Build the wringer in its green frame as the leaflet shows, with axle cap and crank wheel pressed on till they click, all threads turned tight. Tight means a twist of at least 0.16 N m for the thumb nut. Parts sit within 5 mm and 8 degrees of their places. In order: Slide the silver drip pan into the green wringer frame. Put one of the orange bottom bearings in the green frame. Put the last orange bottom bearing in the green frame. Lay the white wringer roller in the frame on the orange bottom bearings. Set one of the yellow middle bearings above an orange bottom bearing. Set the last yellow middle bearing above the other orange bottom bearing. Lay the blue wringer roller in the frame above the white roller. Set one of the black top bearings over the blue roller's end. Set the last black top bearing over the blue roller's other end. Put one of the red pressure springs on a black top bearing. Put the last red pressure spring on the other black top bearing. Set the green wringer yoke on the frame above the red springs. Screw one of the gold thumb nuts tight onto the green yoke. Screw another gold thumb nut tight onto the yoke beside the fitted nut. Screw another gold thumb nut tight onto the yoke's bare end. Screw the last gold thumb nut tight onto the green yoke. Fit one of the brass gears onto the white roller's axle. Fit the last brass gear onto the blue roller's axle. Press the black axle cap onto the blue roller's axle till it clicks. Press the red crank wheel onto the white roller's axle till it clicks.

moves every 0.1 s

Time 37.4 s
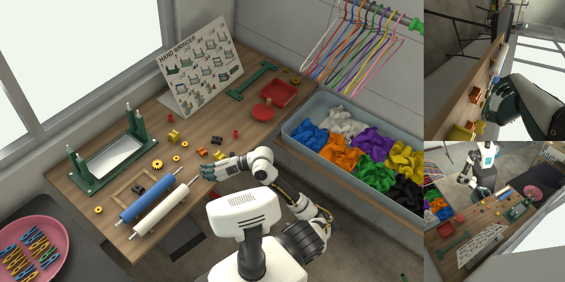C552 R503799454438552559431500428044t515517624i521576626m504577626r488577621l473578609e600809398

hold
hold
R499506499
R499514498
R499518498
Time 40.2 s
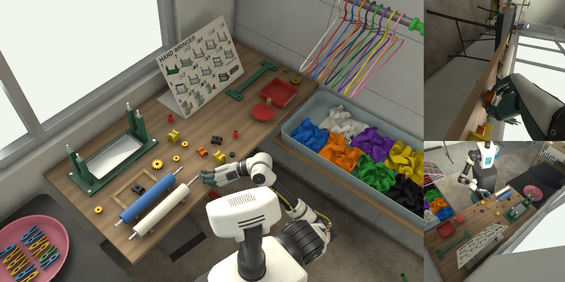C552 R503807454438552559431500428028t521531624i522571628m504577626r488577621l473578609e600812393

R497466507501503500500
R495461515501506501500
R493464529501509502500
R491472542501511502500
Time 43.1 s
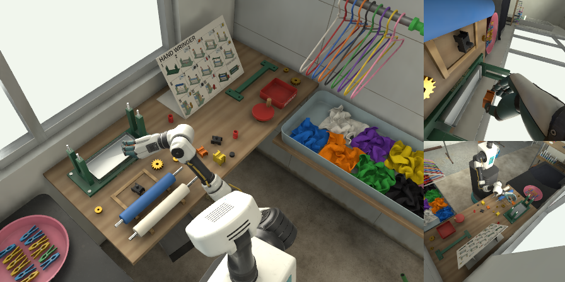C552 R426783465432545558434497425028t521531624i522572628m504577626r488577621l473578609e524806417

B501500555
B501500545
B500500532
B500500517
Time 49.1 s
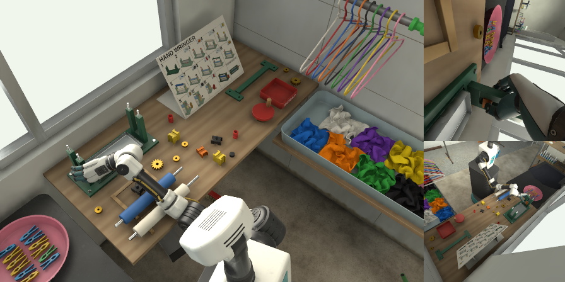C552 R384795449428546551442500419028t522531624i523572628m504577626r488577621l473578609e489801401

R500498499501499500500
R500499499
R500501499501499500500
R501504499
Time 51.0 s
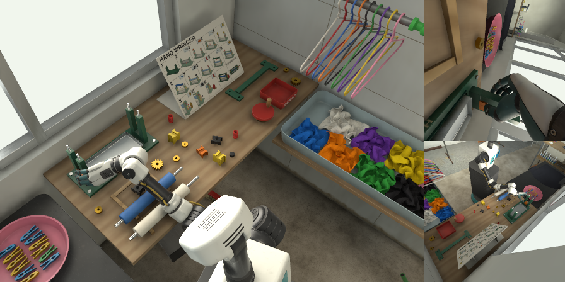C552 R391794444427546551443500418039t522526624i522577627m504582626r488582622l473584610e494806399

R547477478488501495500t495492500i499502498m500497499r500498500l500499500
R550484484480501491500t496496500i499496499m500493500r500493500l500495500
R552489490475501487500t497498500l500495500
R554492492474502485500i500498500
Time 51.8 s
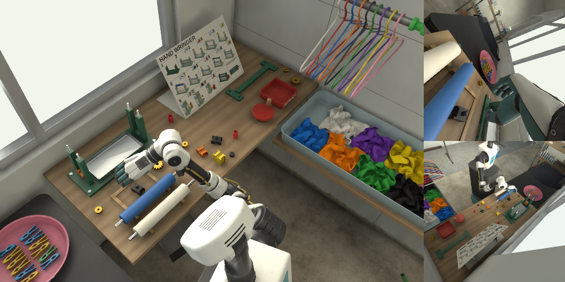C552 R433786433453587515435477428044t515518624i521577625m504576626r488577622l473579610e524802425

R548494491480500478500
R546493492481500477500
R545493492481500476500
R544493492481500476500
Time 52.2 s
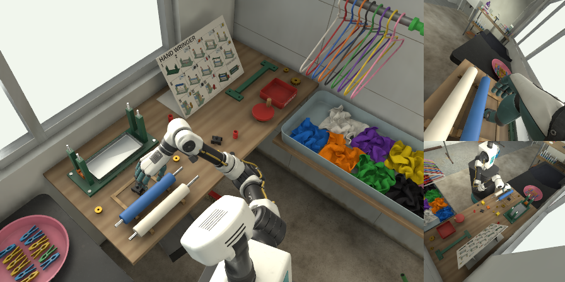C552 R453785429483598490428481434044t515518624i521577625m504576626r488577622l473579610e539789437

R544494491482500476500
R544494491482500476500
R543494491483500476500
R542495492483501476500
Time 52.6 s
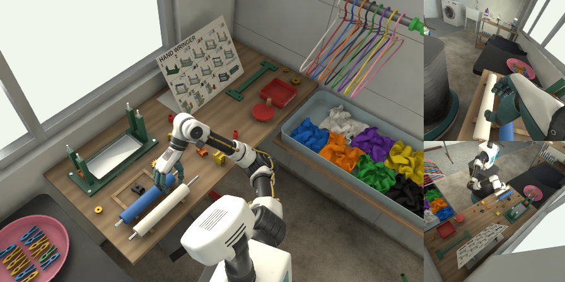C552 R472783425516593466423490437044t515518624i521577625m504576626r488577622l473579610e550779442

R537495493485501479500
R530496494488501483500
R518497496493501489500
hold
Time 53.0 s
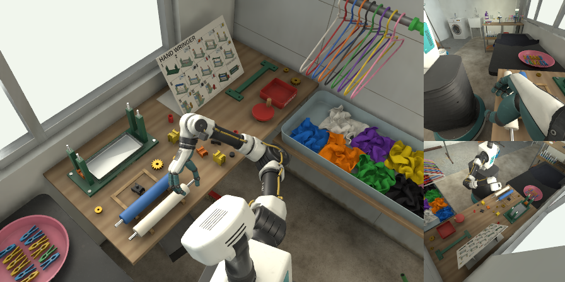C552 R485782422536579451420499439044t515518624i521577625m504576626r488577622l473579610e558772444

hold
hold
R500498498t500503500i500499500m500498500r500499500l500498500
Rt500507499i500496500m500497499
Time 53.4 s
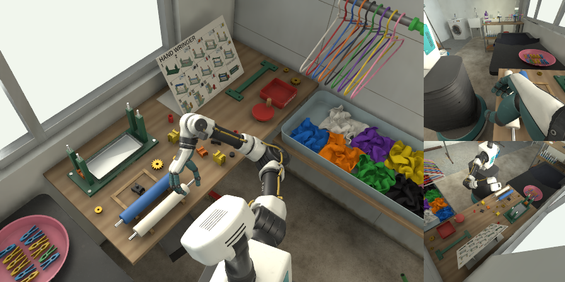C552 R485782422537579451420500440043t515518624i521576625m504576626r488577622l473579610e558772443

Rt499500500i500499500m500499500l500499500
Rt500498500m500501500
hold
hold
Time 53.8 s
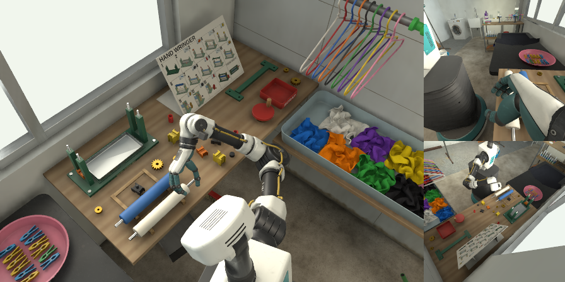C552 R485782422537579451420500440042t515519624i521575625m504576625r488576622l473578610e558772444

hold
Rm500507500r500508500l501503500
Rm500509501r501509501l502508499
Rm501509501r500509501l502508498
Rm501509501r499509500l500508498
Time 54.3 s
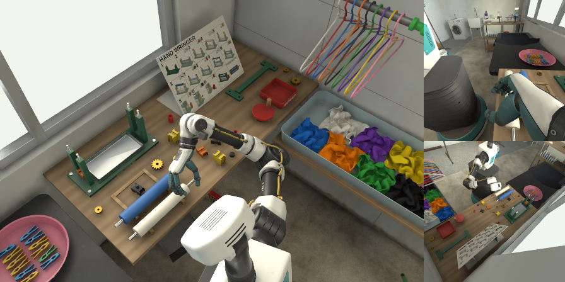C552 R485782422537579451420500440047t515519624i521575625m504585626r488586623l474586608e558772444

Rm501509500r498509500l497507498
Rm500510500r499509499l496507498
Rm500510500r499509499l497507498
Rm500510499r499509499l498507497
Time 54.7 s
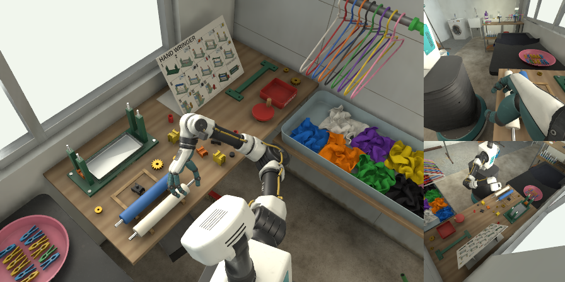C552 R485782422537579451420500440054t515518624i521575625m505598627r486598622l470595606e558772443

Rm500510499r499509498l498507497
Rm500510498r499509498l498507497
Rm500510498r500509497l498507497
Rm500510498r500509497l498507496
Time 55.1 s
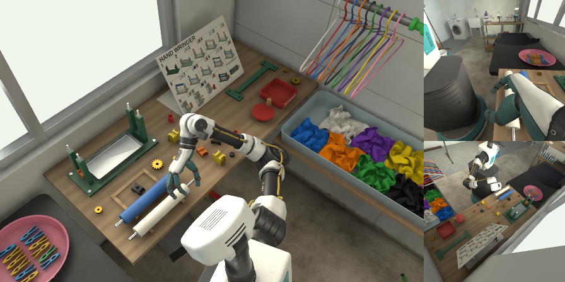C552 R485782422537579451420500440060t515518624i521575625m505611624r485609619l468604602e558772443

Rm500509497r500509497l498507496
Rm500509497r499509496l498507496 B501497500
Rm500509496r499509496l498507495 B504489500
Rm500509496r499509496 B509478500
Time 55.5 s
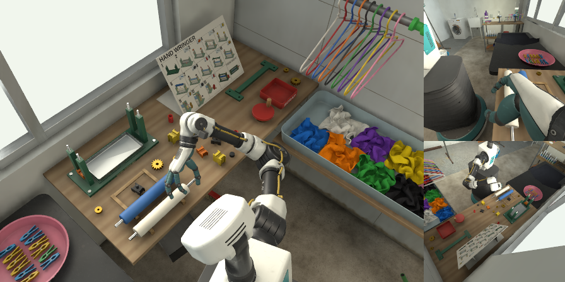C552 R486781424537579451420500439066t515518624i521575625m505623620r485621614l465613596e558772445

Rm500509496r499508495l499503497 B513466500
Rm500509495r499508495l499504496 B517456500
Rm500509495r499508495l499505496 B520448501
Rm500509495r499508494l498505495 B522443500
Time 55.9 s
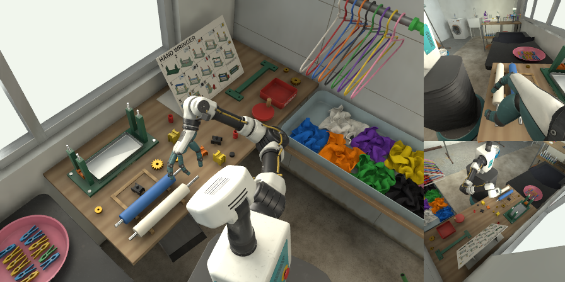C552 R488782446537579451420499439072t515518624i521575625m504634614r483632608l464619591e560772464

Rm500506496r499507495l499503496 B522440500
Rm500505497r500505496l499502498 B522440500
Rm500504498r500503497 B521444501
Rr500503498 B520448500
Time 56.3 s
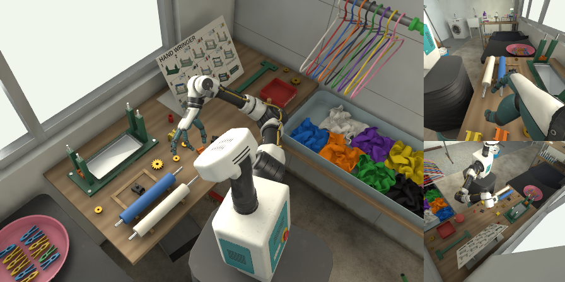C552 R490782473537579451420499439075t515518624i521575625m504642610r483638603l463621588e562772492

Rm500503499l499502497 B517456500
Rm500503498l499502497 B513465500
Rm500503498r500503498 B509476500
Rm500503498r500503497 B504488500
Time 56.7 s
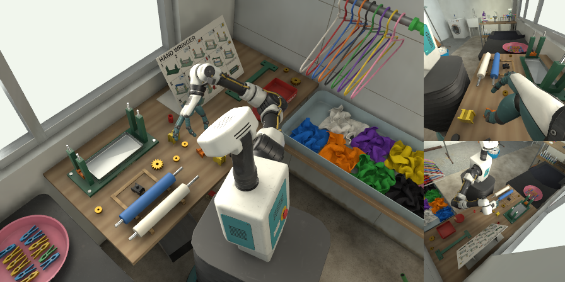C552 R492782488537579451420499439077t515518624i521575625m504645608r483642600l462621588e564772508

Rr500503497
Rm500502498r500502498
Rm500502498
Rr500501499
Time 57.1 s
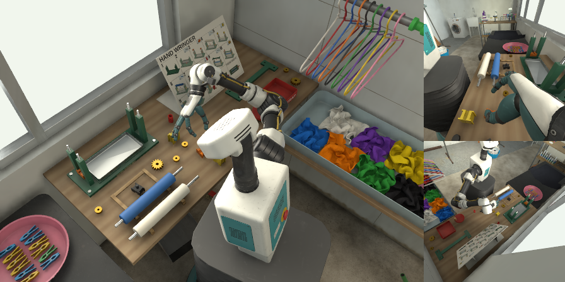C552 R492781487537579451420500439079t515518624i521575625m504648606r483645598l462621588e564772509

hold
Rm500501500
hold
Rm500501499
Rm500502498
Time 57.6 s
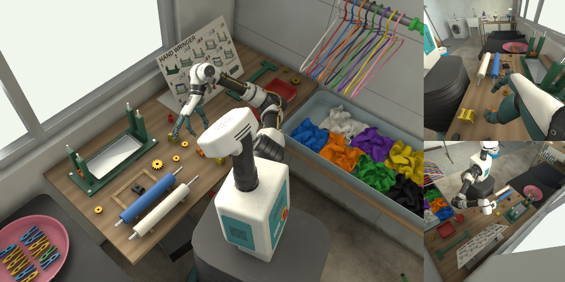C552 R492782487537579451420500439079t515518624i521575625m504650605r483645597l462621588e564772509

hold
R500501499
R500509499m500501499
R500519499m500501499
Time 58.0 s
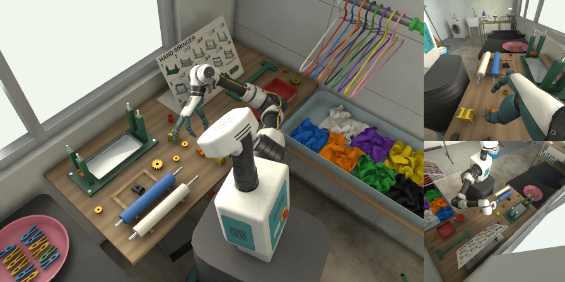C552 R492785488537579451421500439080t515518624i521575625m504652603r483645597l462621588e564773509

R500531499
R499537498
R499533498m500501499
R500524499
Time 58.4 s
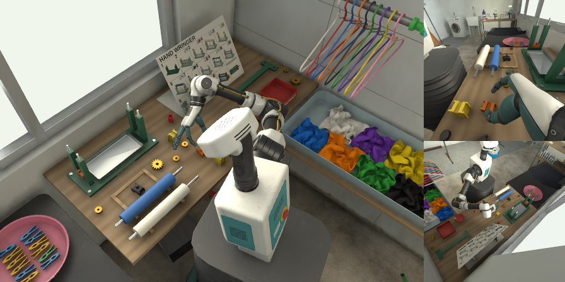C552 R491799487537579451420500439081t515518624i521575625m504653602r483645597l462621588e566779506

R500512499
hold
hold
hold
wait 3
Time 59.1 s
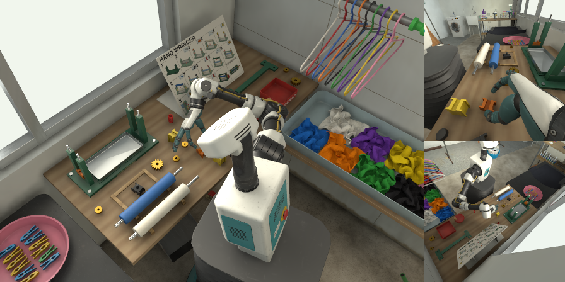C552 R491801488537579451420500439081t515518624i521575625m504653602r483645597l462621588e566781505

R501510499
R501521499501499499500
R501524499
R500517499
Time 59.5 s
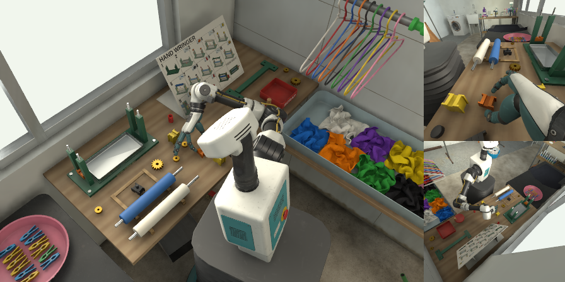C552 R491808488538579452421501439081t515518624i521575625m504653602r483645597l462621588e565785503

R500508499
hold
hold
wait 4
Rt501497500i500495500
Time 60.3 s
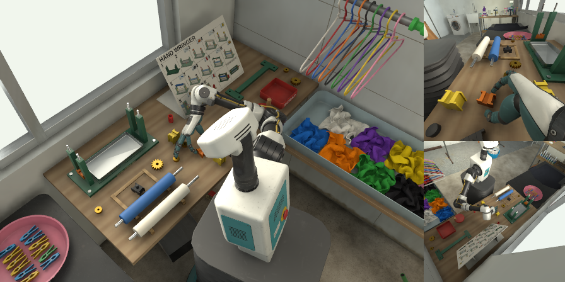C552 R491810488538579452421501439081t515518624i521575625m504653602r483645597l462622587e565787502

Rt504513500l499502497
Rt505517499i500495500
Rt505517499i500496500
Rt504516498i500496500
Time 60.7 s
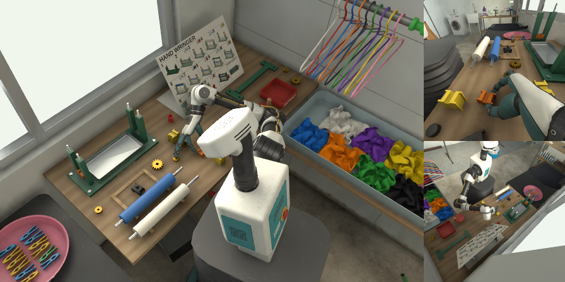C552 R491810488538579452421501439066t520531624i521572626m504653602r483645597l462622587e565787502

Rt504517497i500494500
Rt503517496
Rt503516496
Rt502513497i499490498
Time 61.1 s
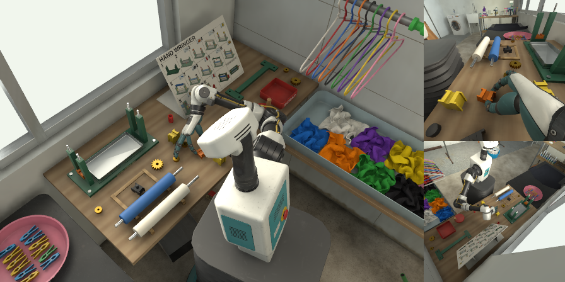C552 R491810488538579452421501439063t524537624i522576627m504653602r483645597l462622587e565787503

Rt502511497i499488498
hold
hold
R501489499
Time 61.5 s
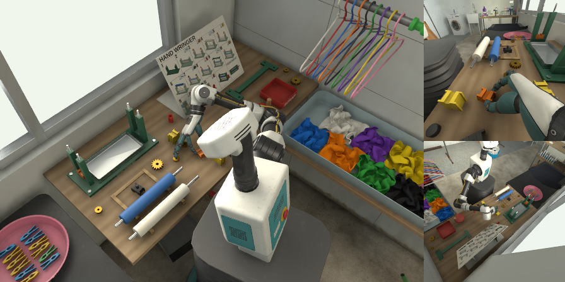C552 R491810488538579452421501439063t525537625i521576627m504653602r483645597l462622587e565787502

R501477499
R500464499
R500457498
R500458498
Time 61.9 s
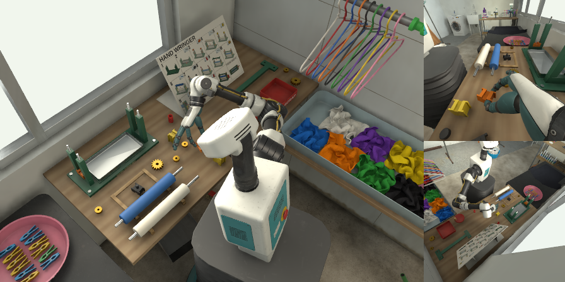C552 R491796488538579452421501439063t525537625i521576627m504653602r483645597l462622587e565780506

R501467498
R501481499
hold
R500498499
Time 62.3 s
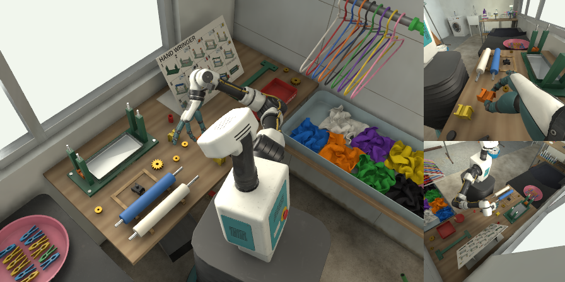C552 R491789488538579452421501439063t525537625i521576627m504653602r483645597l462622587e564776508

hold
hold
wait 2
B498501503
B490506513
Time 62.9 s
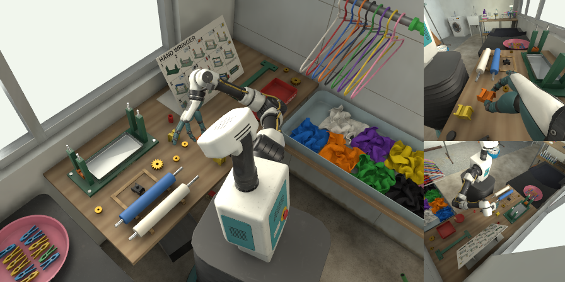C552 R491789487538579452421501438063t525537625i521576627m504653602r483645597l462622587e564776508

B479512528
B468517542
B459521554
B451525564
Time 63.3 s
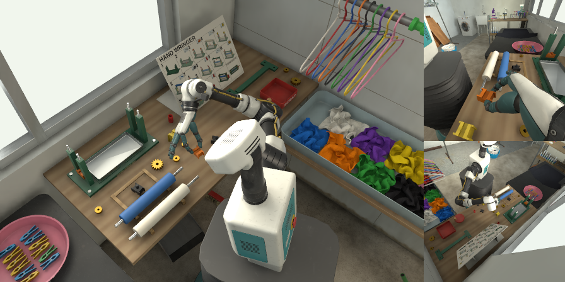C552 R488789469544579457429501430063t525537625i521576627m504653602r483645597l462622587e558775498

B446527570
B444528574
B445527573
B447527570
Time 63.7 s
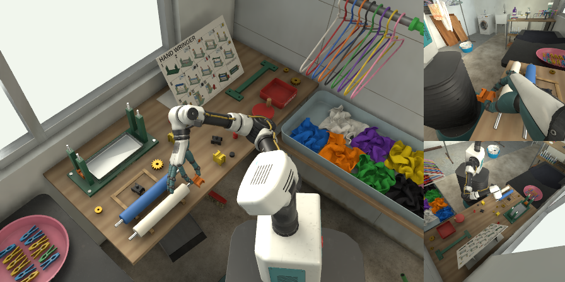C552 R488789435552579467446501416063t525537625i521576627m504653602r483645597l462622587e550776479

B452524562
B460521553
B469516542
B479511528
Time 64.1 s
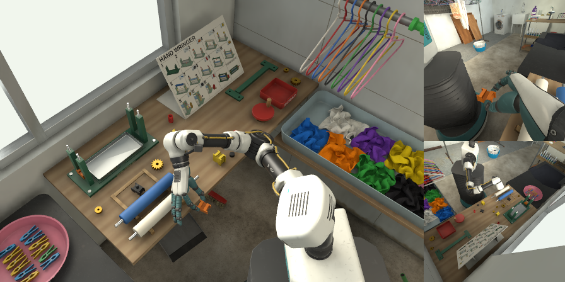C552 R494789410557579476460501408063t525537625i521576627m504653602r483645597l462622587e547776463

B491505513
hold
hold
hold
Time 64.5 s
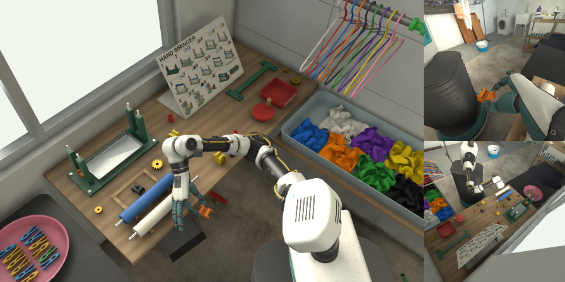C552 R493790408557579477462501407063t525537625i521576627m504653602r483645597l462622586e546776461

hold
hold
hold
hold
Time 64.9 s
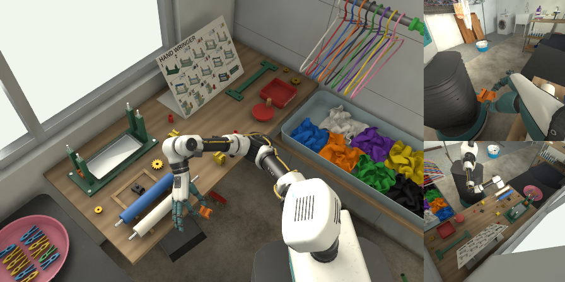C552 R494789407557579477462501407063t525537625i521576627m504653602r483645597l462623586e547776461

hold
R493494507505507501500
R485489515511514503500
R479485523516520504500
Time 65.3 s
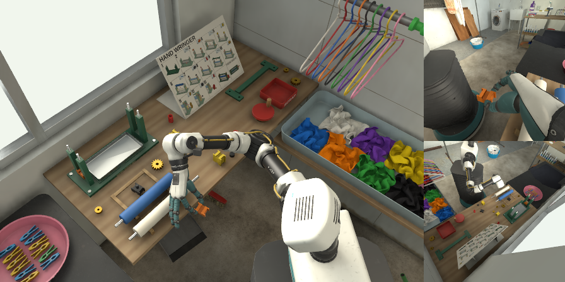C552 R490788410554581478453507412063t525537625i521576627m504653602r483645597l462623586e547773462

R476484525517522505500
R475484527517524505500
R476484527517525505500
R477484527516526505500
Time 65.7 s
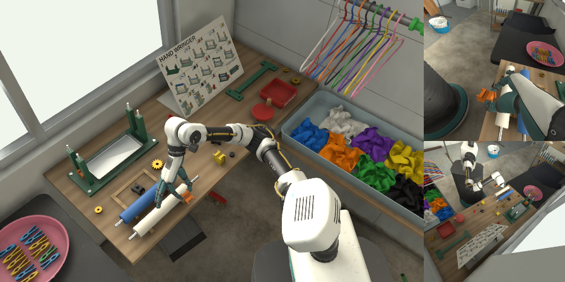C552 R480782422541589482426521436063t525537625i521576627m504653602r483645597l462623586e548766465

R478484527515526506500
R478484528514526507500
R479484528514527507500
R480485528512527507500
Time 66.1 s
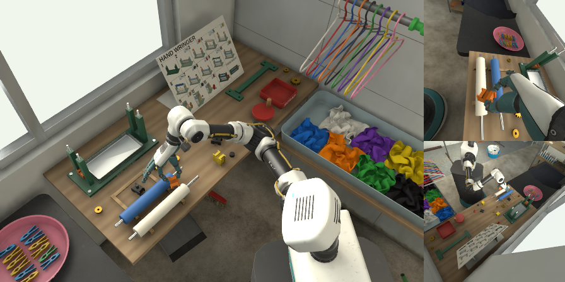C552 R470776434527595488407523473063t525537625i521576627m504653602r483645597l462623586e546766464

R482486527511527507500
R483486527509528508500
R483487527508528509500
R484487528507528509500
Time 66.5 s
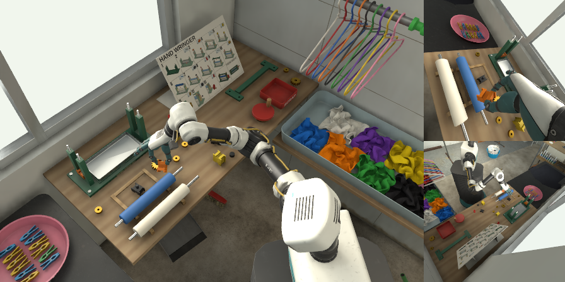C552 R461771446512599492402513514063t525537625i521576627m504653602r483645597l462623586e541771461

R485488527506528509500
R486487527505528510500
R486488527503529510500
R487488526502528510500
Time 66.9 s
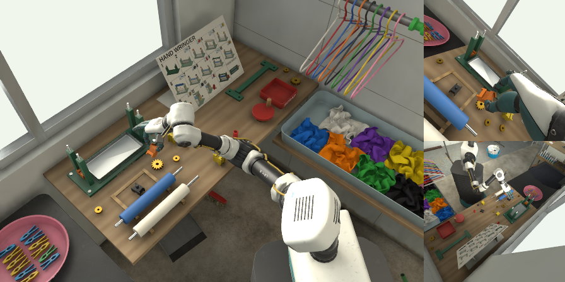C552 R454766458495600496415498552063t525537625i521576627m504653602r483645597l462623586e531778453

R487488525502529511500
R487488525502529511500
R487489525501528511500
R486488524501528511500
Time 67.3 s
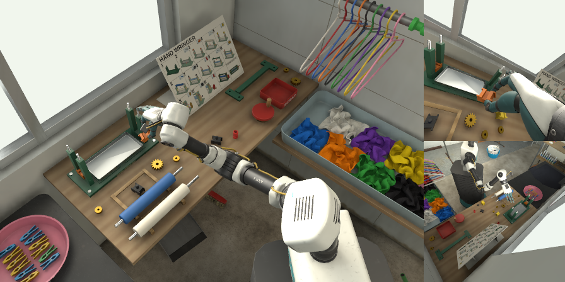C552 R448762469479598502444486582063t525537625i521576627m504653602r483645597l462623586e520782443

R486488523501528511500
R485488522500528512500
R485489522500528512500
R485489522501528513500
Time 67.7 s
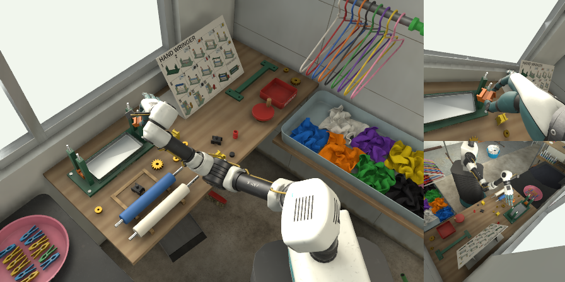C552 R441757480466593513483481597063t525537625i521576627m504653602r483645597l462623586e510779433

R485490522501528513500
R485493521501527513500
R486496520501527514500
R487500519502527515500
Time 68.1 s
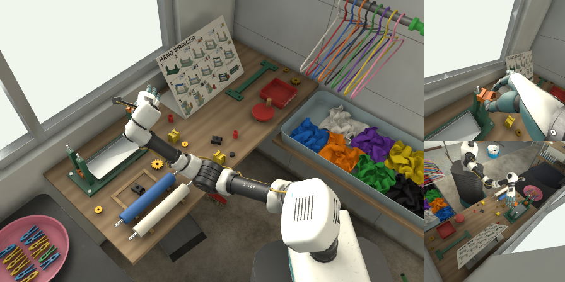C552 R434754490458586529525481595063t525537625i521576627m504653602r483645597l462623586e502772426

R489505517502526515500
R492514513501522513500
R495522509501518510500
R498527504501510506500
